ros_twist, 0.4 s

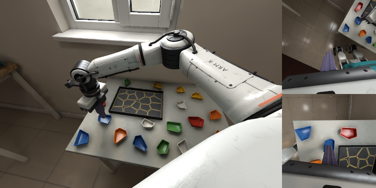R 497 -7 52, 0 1 -100, 69 -72 -1, 0. L 326 297 321, 0 0 -100, 0 -100 0, 0. Base. Head -28 46. Camera 141 -38 515, 62 -33 -72, -47 -88 0

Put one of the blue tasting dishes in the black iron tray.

right_twist: {linear: {x: 0.000, y: 0.000, z: -0.058}, angular: {x: 0.00, y: 0.00, z: 0.00}}
right_gripper: {position: 0.000}
left_twist: {linear: {x: 0.000, y: 0.000, z: 0.000}, angular: {x: 0.00, y: 0.00, z: 0.00}}
left_gripper: {position: 0.000}
cmd_vel: {linear: {x: 0.000, y: 0.000}, angular: {z: 0.000}}
head: {pan: 0.00, tilt: 0.00}
